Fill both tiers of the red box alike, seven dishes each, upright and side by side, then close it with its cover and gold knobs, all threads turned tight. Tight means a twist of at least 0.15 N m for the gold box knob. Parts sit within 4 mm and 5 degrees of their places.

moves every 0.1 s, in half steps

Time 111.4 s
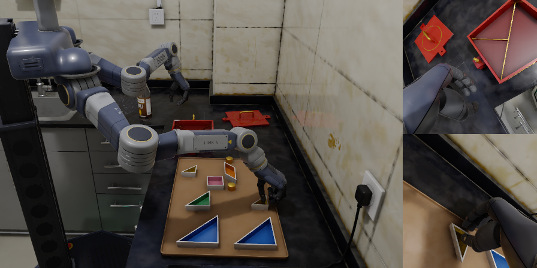C526 R553662458491600500600509496010t515534625i524559626m507560625r491540566l479539560e460597424 L470637611462593501407462502018t515469624i523436626m506436625r490460566l479461560e436592546

R497516501
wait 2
R497498501
hold
Rt500506500i500495500m500496501
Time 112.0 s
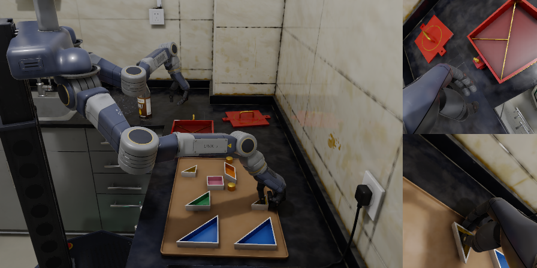C526 R553664458492600500600508496010t515534625i524559626m507560625r491540566l479539560e460598425 L470637611462593501407462502018t515469624i523436626m506436625r490460566l479461560e436592546

Ri500494500
Rt500507500i500494500m500495500
Rt500505499i499495499m500494499
Rt500507497m499497498l500500499
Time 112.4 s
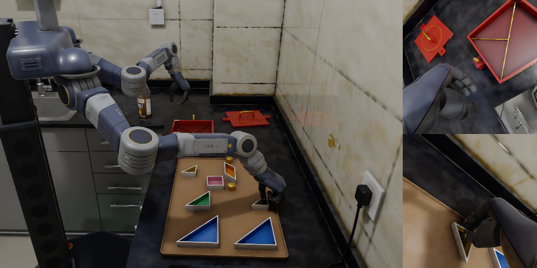C526 R553664458492600500600508496000t515539625i524554626m507555626r491540566l479539560e460598425 L470637611462593501407462502018t515469624i523436626m506436625r490460566l479461560e436592546

Rt501513495i498494497m499495497r500500497l501500498
Rt502518493i498493497m499494496l501500497
Ri498493497r500500497
R497494501i498492497m500493497r500500497l501500497e504492501
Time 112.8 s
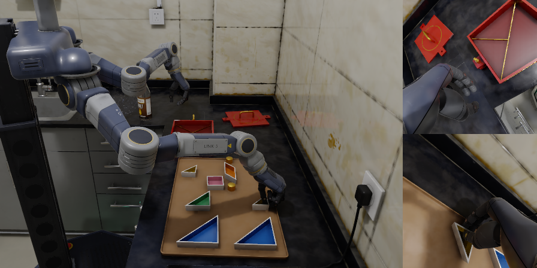C526 R553664458492600500600508496000t515541624i524553626m506554625r491540563l479539557e460598425 L470637611462593501407462502018t515469624i523436626m506436625r490460566l479461560e436592546

R497474501e505482498
R497450503500496500500r499500497l500500498e502478494
R490420511500476500500r499500497l500500498e499470489
R482400528500454500500e496462486
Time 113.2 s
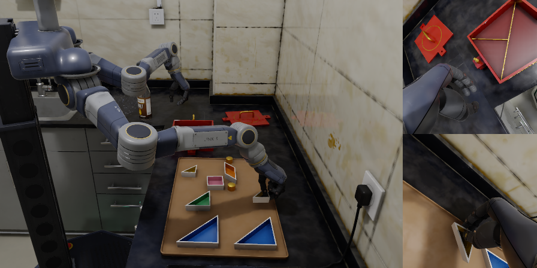C526 R552654459492600499600509503000t515541624i524553626m507554625r490540560l479539554e460593422 L470637611462593501407462502018t515469624i523436626m506436625r490460566l479461560e436592546

R465412558500440500500r500501497l500501498e499472491
R451436587502434501500e503486499
R441464605502432501500e510498508
R437484612500430500500r500501499l500501499e516510516
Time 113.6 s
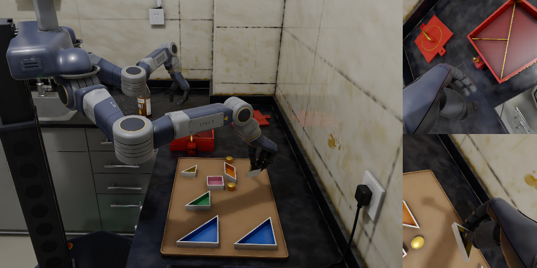C526 R543640475493600496587508549000t515541624i524553626m507554625r490541557l479540552e459589421 L470637611462593501407462502018t515469624i523436626m506436625r490460566l479461560e436592546

R435494615500430500500e520514522
R435498615500432500500e530512531
R436498613500432500500r500502499l500501499e535512539
R436498613501432503500e539514547
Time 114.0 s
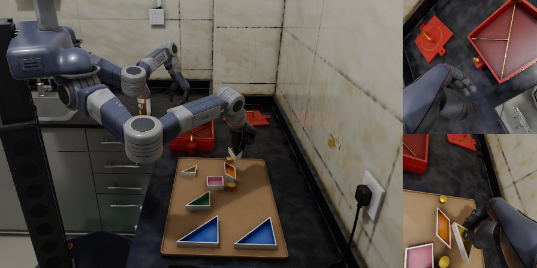C526 R530639500497600492551509586000t515541624i524553626m507554625r490542556l478541551e465591427 L470637611462593501407462502018t515469624i523436626m506436625r490460566l479461560e436592546

R436498613501432503500e544512557
R434500613500432500500e547508567
R435498611500432500500e546506575
R437498612502432501500e546506588
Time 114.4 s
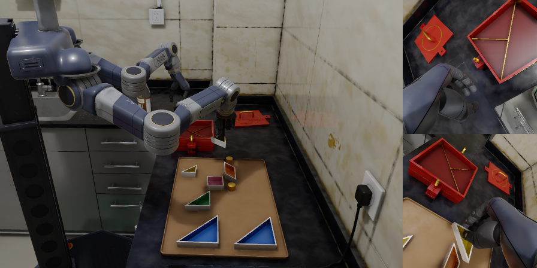C526 R516639525500600491501509600000t515541624i524553626m507554625r490543556l478542551e475593441 L470637611462593501407462502018t515469624i523436626m506436625r490460566l479461560e436592546

R436500613502432501500e544504600
R437502612500432500500e539498608
R439510604500434500500e530500611
R445520593500440500500e518504608
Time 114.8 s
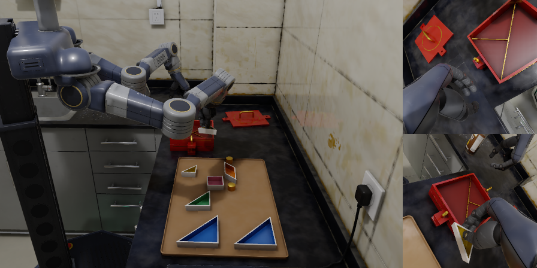C526 R504641549504600492451509587000t515541624i524553626m507554625r490543556l478542551e483593463 L470637611462593501407462502018t515469624i523436626m506436625r490460566l479461560e436592546

R461530565502454501500
R478532535503470499500
R490520511501486498500
hold
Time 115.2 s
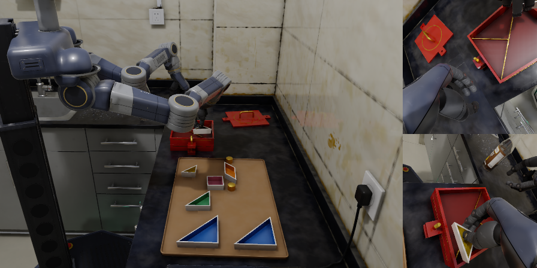C526 R498647559506600494431508572000t515541624i524553626m507554625r490543556l478542551e484595476 L470637611462593501407462502018t515469624i523436626m506436625r490460566l479461560e436592545

R498500499500500500500
hold
hold
R498498499
hold
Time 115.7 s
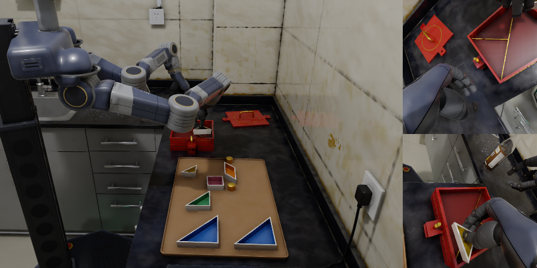C526 R498647559506600494431508572000t515541624i524553626m507554625r490543556l478542551e484595476 L470637611462593501407462502018t515469624i523436626m506436625r490460566l479461560e436592546

R499498497
R499500497
hold
hold
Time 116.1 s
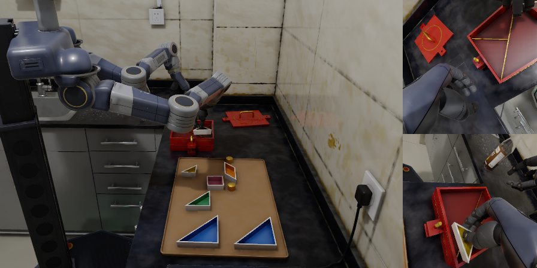C526 R498647558506600494431508572000t515541624i524553626m507554625r490543556l478542551e484596475 L470637611462593501407462502018t515469624i523436626m506436625r490460566l479461560e436592546

hold
R498504499501506503500
R498512499505510504500
R500518500503508503500
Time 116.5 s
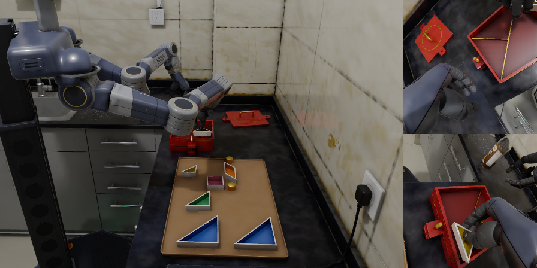C526 R498649558504600496434505575000t515541624i524553626m507554625r490543556l478542551e484597474 L470637611462593501407462502018t515469624i523436626m506436625r490460566l479461560e436592546

R498522499
R496526501
R496524499
R496518499
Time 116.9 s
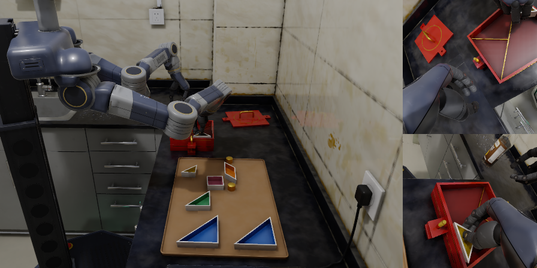C526 R498654558503600496435505576000t515541624i524553626m507554625r490543556l478542551e483600474 L470637611462593501407462502018t515469624i523436626m506436625r490460566l479461560e436592546

R498514499e499500502
R500508500
R499504502
R497500501
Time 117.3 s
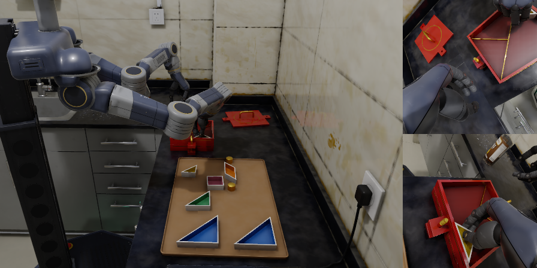C526 R498656558503600496435505576000t515541624i524553626m507554625r490543556l478542551e483600475 L470637611462593501407462502018t515469624i523436626m506436625r490460566l479461560e436592546

hold
hold
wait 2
Rt502508497i499496498m499496498
Rt501500500i500499500m500499500
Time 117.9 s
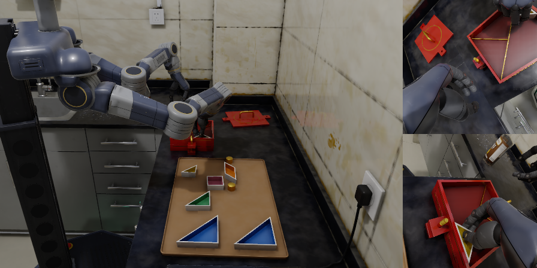C526 R498656558503600496435505576000t515541624i524553625m507554625r490543556l478542551e483600475 L470637611462593501407462502018t515469624i523436626m506436625r490460566l479461560e436592546

Rt500499500i500502500m500502500
Rt500498500i500503500m500503500
Rt500497500i500504500m500504500
Rt500496500i500504500m500504500r500499502l500499501
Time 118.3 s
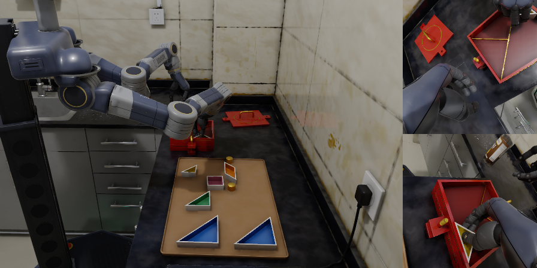C526 R499656558503600496435505576004t515538625i524556626m507557625r490543556l478542551e483601475 L470637611462593501407462502018t515469624i523436626m506436625r490460566l479461560e436592546

Rm500502500r500497503l501497503
Rr500498506l500499504
Rr500499504l500499503
Rl501500506
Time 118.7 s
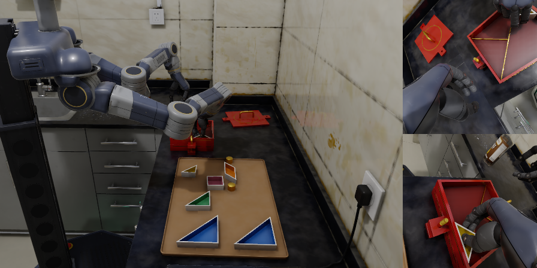C526 R498656558503600496435505576009t515535625i524559626m507559625r490540561l478540554e483601475 L470637611462593501407462502018t515469624i523436626m506436625r490460566l479461560e436592546

Rr500500502
hold
R498486499r500500502l500500501 L494490504499500497500
R498468499r500500502 L492474512500500494500
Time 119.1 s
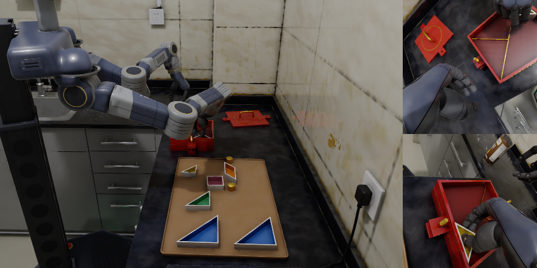C526 R499655558503600496435505576009t515535625i524559626m507559625r490540563l479539559e483600474 L470637611463593501407463502018t515469624i523436626m506436625r490460566l479461560e436592546

R497450484 L483460530499500489500
R496440456r500500502 L468454557499500483500e519468542
R498446425499498497500 L458458579501500479500e523466563
R498468400 L453466590499500478500e522476577
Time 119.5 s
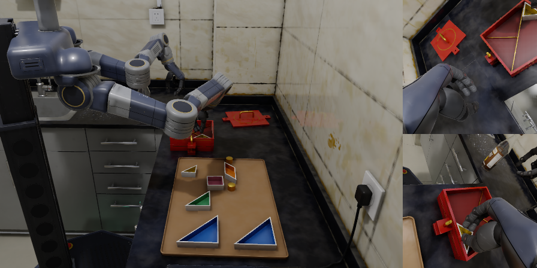C526 R498644549504600496435506575009t515535625i524559626m507559625r491540566l479539559e483596465 L465628623474597501403474502018t515469624i523436626m506436625r490460566l479461560e440586554

R496486387498498499500 L451472595499500478500e519478593
R498496383 L450476597499500478500e513478597
R498498383498496499500e465504416 L451478595501500479500e504476601
R496500382e460498419 L452480591500500481500e499476601
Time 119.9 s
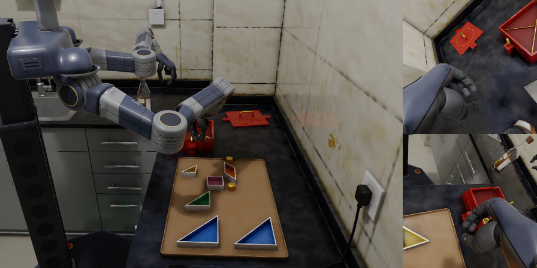C526 R498642524506600495433507574009t515535625i524559626m507559625r491540566l479539559e476597445 L455623644490599500401490502018t515469624i523436626m506436625r490460566l479461560e443581574

R496500382 L459482577499500483500
R498500383498498499500 L471486555500500487500
R498500383496496499500e451498439 L481492532501500492500
R498500381e452492443
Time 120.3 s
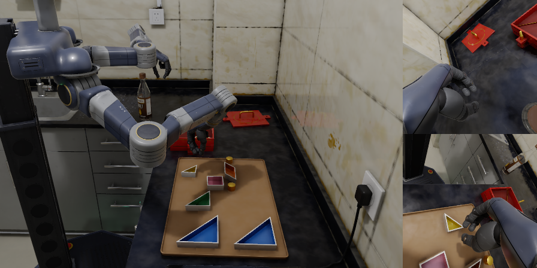C526 R498642498507600494432509573009t515535625i524559626m507559625r491540566l479539559e464597428 L449620656500600500400500502018t515469624i523436626m506436625r490460566l479461560e441578589

R498500381498498499500e450494449
R498506383498498499500e450496455
R497518391498498499500e453498463
R497534402498498499500 L497500501
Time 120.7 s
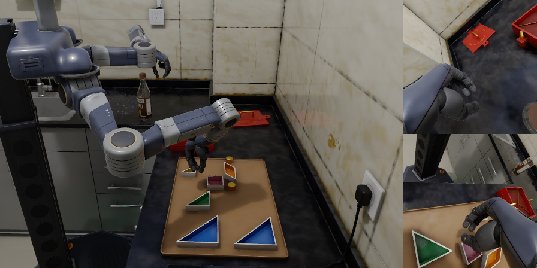C526 R497644473507600494431510572009t515535625i524559626m507559625r491540566l479539559e452596417 L449620656500600500400500502018t515469624i523436626m506436625r490460566l479461560e441578589

R499544428498498499500
R498544461
R498532487498498499500
R499514497
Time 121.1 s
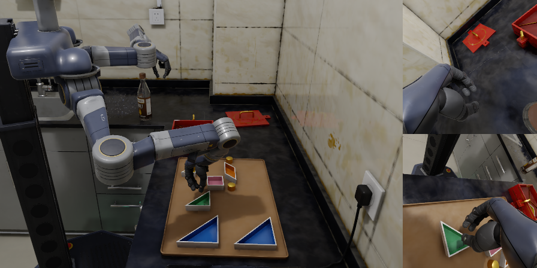C526 R498653462508599493430510571009t515535625i524559626m507559625r491540566l479539559e447600416 L449619656500600500400500502018t515469624i523436626m506436625r490460566l479461560e441578589

R497502501498500499500
hold
hold
hold
hold
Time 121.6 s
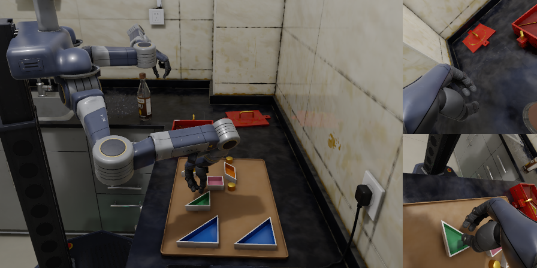C526 R497654462508599493430511571009t515535625i524559626m507559625r491540566l479539559e447600416 L449620656500600500400500502018t515469624i523436626m506436625r490460566l479461560e441578589

R497498503 L498502499
hold
hold
hold
R499516502
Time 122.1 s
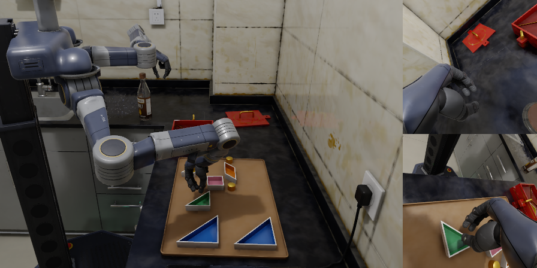C526 R497654462508599493430511571009t515535625i524559626m507559625r491540566l479539559e447600416 L450620656500600500400500502018t515469624i523436626m506436625r490460566l479461560e441578589

R499534502e502508505
R497538503
R497532501
R497524501
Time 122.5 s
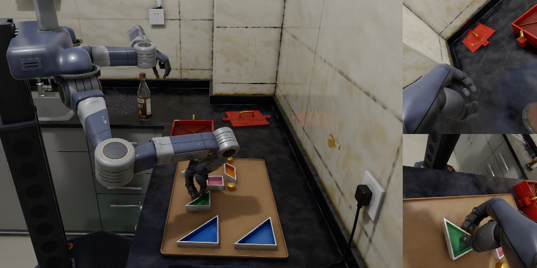C526 R497662462508599493430511571009t515535625i524559626m507559625r491540566l479539559e447603417 L450620656500600500400500502018t515469624i523436626m506436625r490460566l479461560e441578589

R497516501
R497508501
hold
hold
Rt500505500i500495500m500496500
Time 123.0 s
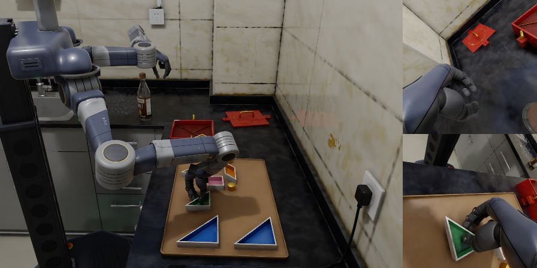C526 R498664463508599493430511571009t515535625i524559626m507559625r491540566l479539559e447604417 L450620656500600500400500502018t515469624i523436626m506436625r490460566l479461560e441578589

Rt500506500m500495500
Rt500506500i500494500m500495500
Rt500505500i500495500m500495500
Rt500505498i499497499m499498499
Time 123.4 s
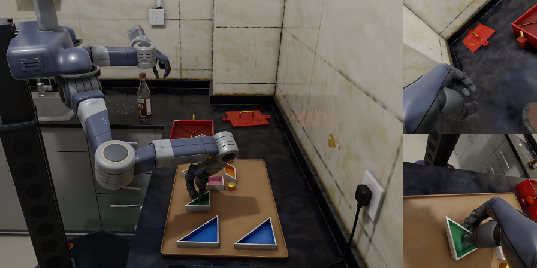C526 R497664463508599493430511571000t515539625i524554626m507555626r491540566l479539559e447604417 L449620656500600500400500502018t515469624i523436626m506436625r490460566l479461560e441578589

Rt501511495i498495497m499496497r500500498l500500499
Rt502517493i498493496m499494496r500500497l500500497
Rl501500497
Rr500500497
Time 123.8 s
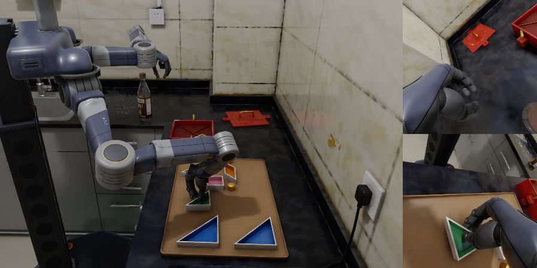C526 R498664462508599493430511571000t515541624i524554625m506554625r491540563l479539557e447604417 L450620656500600500400500502018t515469624i523436626m506436625r490460566l479461560e441578589

Rr499500497l501501498
R497494501l500500498
R498478499r500500497l500500498
R497456501500502500500l500500498
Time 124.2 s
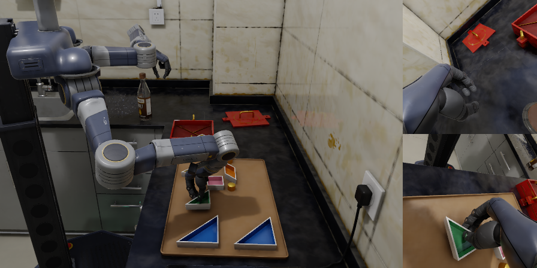C526 R498662462508599493430511571000t515541624i524554625m506554625r490540560l479540554e447603417 L450620656500600500400500502018t515469624i523436626m506436625r490460566l479461560e441578589

R496428511500516500500r500501497l500501498e499472489
R494410523500530500500e496468486
R489414551500538500500e499478491
R483432581500544500500r500501499l500501499e506490500
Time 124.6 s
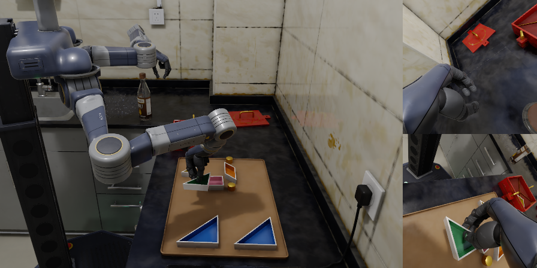C526 R497645468506599491445511583000t515541624i524554625m506554625r490541557l478541552e446598414 L449620656500600500400500502018t515469624i523436626m506436625r490460566l479461560e441578589

R480456601500546500500e511498506
R478478609500546500500e517504512
R477492612500546500500i498492497r499501499l500501499e524508517
R478500615500546500500e534508524
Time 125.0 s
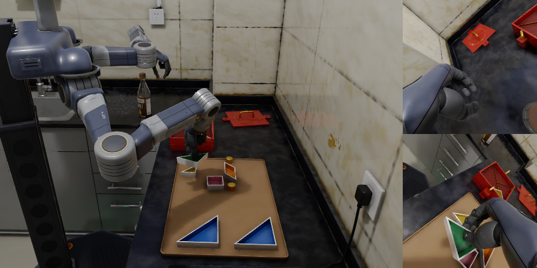C526 R492639491503599489476512596000t515541624i524554625m506554625r490542557l478542551e450598417 L450620656500600500400500502018t515469624i523436626m506436625r490460566l479461560e441578589

R478500615503546499500e540502531 L497498501
R478500615503546499500e548496538
R478500615501548498500e560492548
R478500615501548498500e568488561
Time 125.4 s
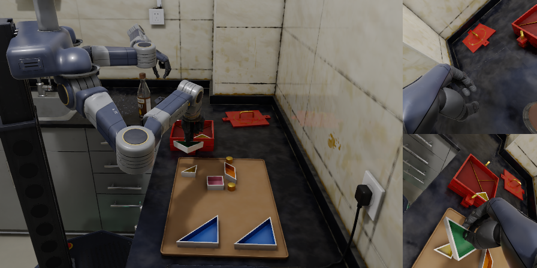C526 R488639516499599488511512599000t515541624i524554625m506554625r489542556l478542551e461597425 L449620656500600500400500502018t515469624i523436626m506436625r490460566l479461560e441578589

R478500615501546498500
R478500613501546498500
R478500613501546498500
R478504613501546498500
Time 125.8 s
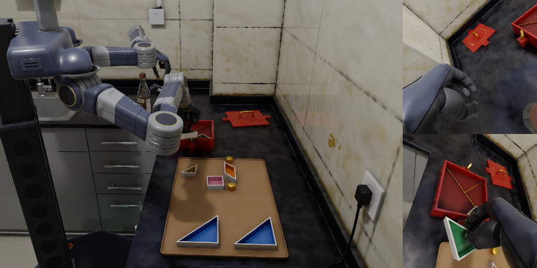C526 R484639541495599489544512589000t515541624i524554625m506554625r489542556l478542551e476595445 L450620657500600500400500502018t515469624i523436626m506436625r490460566l479461560e441578589

R478514607503546499500e545498629
R480524595500542500500
R487530563501532498500
R493532533501522498500
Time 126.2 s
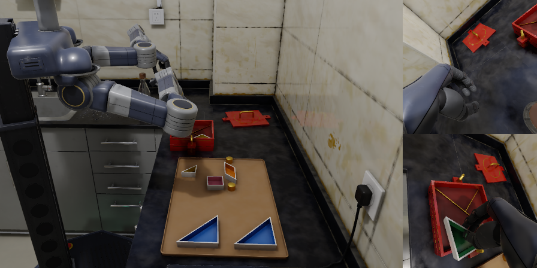C526 R480644561492599491568511572000t515541624i524554625m506554625r489542556l478542551e483596469 L449620657500600500400500502018t515469624i523436626m506436625r490460566l479461560e441578589

R497520509
R498506499
hold
hold
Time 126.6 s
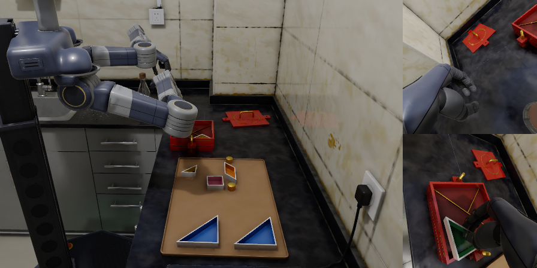C526 R480647563493599492571511569000t515541624i524554625m506554625r489542556l478542551e483598471 L449620657500600500400500502018t515469624i523436626m506436625r490460566l479461560e441578589

hold
hold
hold
R499500497
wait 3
R499504497503506497500
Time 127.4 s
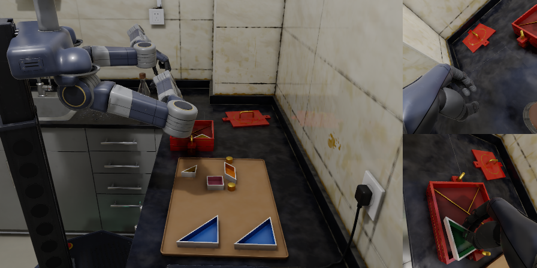C526 R480647562493599492571511569000t515541624i524554625m506554625r489542556l478542551e483598471 L449620657500600500400500502018t515469624i523436626m506436625r490460566l479461560e441578589

R497512497504510495500
R496520499
R498524499
R498524499
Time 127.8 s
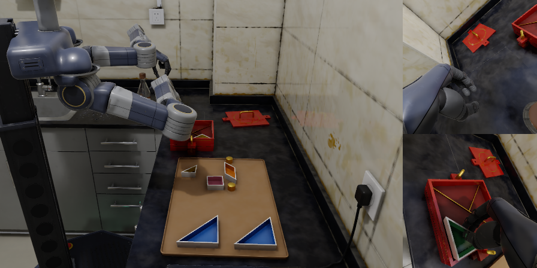C526 R480651562494600494574508566000t515541624i524554625m506554625r489542556l478542551e482601471 L449620657500600500400500502018t515469624i523436626m506436625r490460566l479461560e441578589

R498524499e498506499
R498520499
R501512498
R498506499
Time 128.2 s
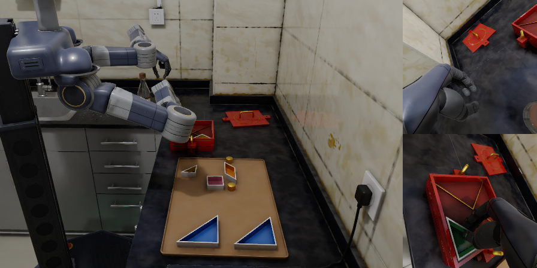C526 R480656562494600494575508566000t515541624i524554625m506554625r489542556l478542551e482602471 L449620657500600500400500502018t515469624i523436626m506436625r490460566l479461560e441578589

R498504499
hold
hold
Rt501508498i499496499m500497499
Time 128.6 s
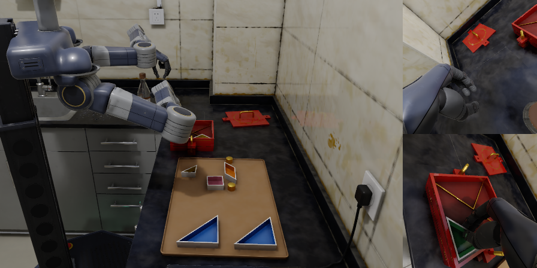C526 R480656562494600494574508566000t515541624i524553625m506554625r489542556l478542551e482603471 L449620657500600500400500502018t515469624i523436626m506436625r490460566l479461560e441578589

Rt499500500i500499500m500499500
Rt500499500i500502500m500502500
Rt500498500i500503500m500503500
Rt500497500i500504500m500504500
hold
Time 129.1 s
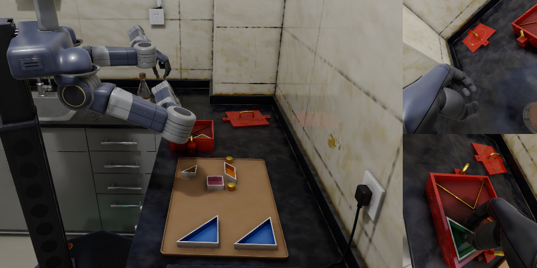C526 R480656562494600494574508566004t514538625i524557626m506557625r489542556l478542551e482603471 L449620657500600500400500502018t515469624i523436626m506436625r490460566l479461560e441578589

Rt500497500i500502500r500499502l500499501
Rt501498500r500499504l500499502
Ri500501500l501498505
Rr500499506l501499503
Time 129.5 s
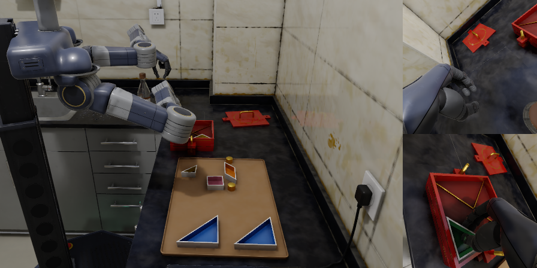C526 R480656562494600494574508566009t515535625i524559626m506559625r490541559l478541553e482603471 L449620657500600500400500502018t515469624i523436626m506436625r490460566l479461560e441578589

Rl501498505
Rr500499505
R499488497r500500502 L494498504
R499470497r500500502l500500502 L489498520
